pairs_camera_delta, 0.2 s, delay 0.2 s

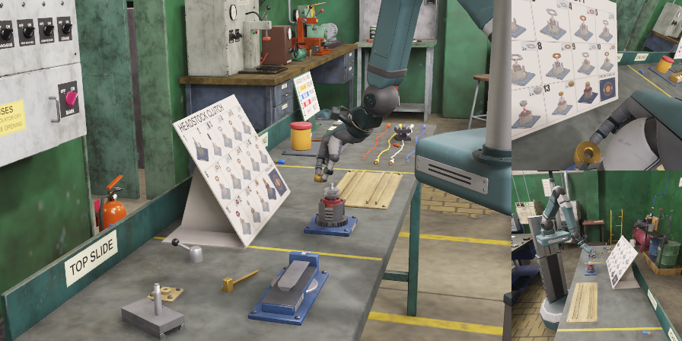R 154 7 1593, -34 93 14, -25 -23 94, 16, tips 15 25 124, 15 67 125, 6 44 66. Base. Camera 543, -2 -97 -25

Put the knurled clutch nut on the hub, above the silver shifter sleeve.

position x=+28 y=-6 z=+21 rotation rx=+0.0 ry=+4.0 rz=+0.6 grip=-15 thumb thumb_x=+0 thumb_y=+5 thumb_z=-1 index index_x=+0 index_y=-5 index_z=-2 middle middle_x=+0 middle_y=+0 middle_z=+0 | base forward=+0 left=+0 turn_left=+0.0
